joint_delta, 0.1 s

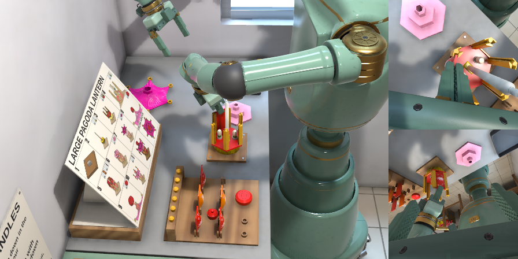R joints 96 30 -99 67 -96 118 30, 482 -171 296, -45 28 -85, -55 -84 2, 110. L joints 92 8 -119 86 135 -70 105, 361 -11 135, -35 -14 -93, -34 94 -1, 2. Torso joints 421. Base. Camera 474 1182 1220, -2 -72 -70, -100 7 -5

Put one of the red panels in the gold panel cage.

R500499499497500501498500 L492499498494493505496499 B500500500
